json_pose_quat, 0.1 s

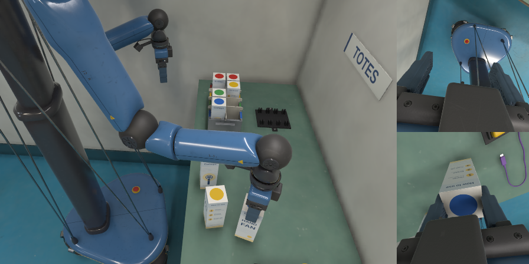R 471 -446 176, 0 0 -100, -52 -85 0, 55. L 295 214 200, 0 0 -100, 0 -100 0, 94. Base. Camera 238 -764 806, 16 69 -70, 98 -20 3
{"right": {"position": [0.471, -0.446, 0.176], "rotation": [0.002, 0.962, -0.273, -0.001], "gripper": 0.055}, "left": {"position": [0.295, 0.214, 0.200], "rotation": [0.001, 1.000, -0.001, 0.000], "gripper": 0.094}, "base": [0.000, 0.000, 0.000]}

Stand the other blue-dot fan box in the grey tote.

{"right": {"position": [0.480, -0.398, 0.200], "rotation": [0.002, 0.966, -0.260, -0.001], "gripper": 0.049}, "left": {"position": [0.295, 0.215, 0.199]}}
